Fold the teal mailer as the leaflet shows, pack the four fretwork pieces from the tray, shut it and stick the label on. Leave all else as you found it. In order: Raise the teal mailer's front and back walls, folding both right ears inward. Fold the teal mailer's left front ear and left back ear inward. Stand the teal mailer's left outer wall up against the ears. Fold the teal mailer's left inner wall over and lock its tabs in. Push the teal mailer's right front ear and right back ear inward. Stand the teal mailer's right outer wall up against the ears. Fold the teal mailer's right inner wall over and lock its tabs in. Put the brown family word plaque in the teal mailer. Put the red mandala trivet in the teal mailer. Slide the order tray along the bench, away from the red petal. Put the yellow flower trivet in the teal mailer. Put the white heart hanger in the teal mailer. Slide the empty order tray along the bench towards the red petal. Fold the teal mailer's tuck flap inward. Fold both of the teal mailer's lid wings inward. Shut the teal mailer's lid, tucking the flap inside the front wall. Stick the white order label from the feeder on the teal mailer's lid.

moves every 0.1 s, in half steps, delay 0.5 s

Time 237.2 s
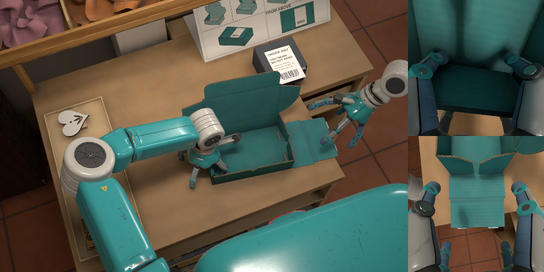C563 R573773397446584489545540580120t500433623i567500624m500567624r433500624e664706372 L490787375494600499591505459104t500559623i559500623m500442623r441500623e437704339

R504506499502500494500t500506500i489500500m500489500r511500500
R504508499t500508500i489500500m500489500r511500500
R504508499501500496500t500509500i495500500m500495500r505500500
R504506499499500496500t500509500i496500500m500496500r505500500
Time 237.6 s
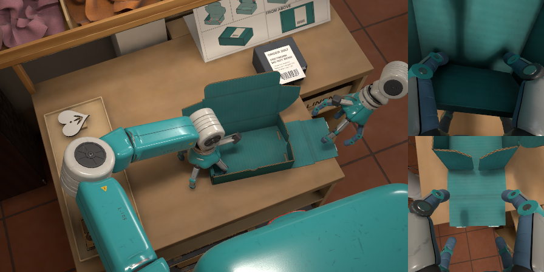C563 R573775397449585489546538580095t500444623i553500623m500553623r446500624e663707373 L490787375494600499591505459104t500559623i559500623m500442623r441500623e437704339

R502506501499500496500t500508500
R502516501500500500500t500501500i492500499m500492499r508500499
R503526499501500504500t500509499i482500496m500482496r519500496 Lt500507499
R501530498499500508500t500504499i495500499m500495499r505500499
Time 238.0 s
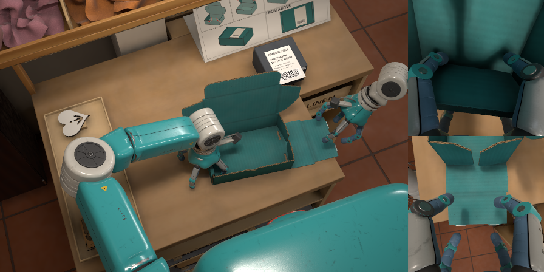C563 R574777397452587490547536581075t500453623i541500623m500541624r458500624e662707373 L490787375494600499591505459104t500559623i559500623m500442623r441500623e437704339

R501528498499500508500t500501500i506500501m500506501r495500501
R503528499499500508500
R501528498497500508500
R494518498498500506500r497500500
